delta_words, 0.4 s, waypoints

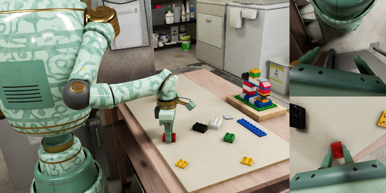R 48 540 834, 1 100 0, -19 0 -98, 31. L -421 659 1181, 0 100 0, -100 0 7, 110. Base. Camera 1321, -3 41 91, 100 8 0

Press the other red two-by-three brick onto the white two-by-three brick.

R right 4 up 20 away 5 cw 2 close 10 L right 0 B500500500
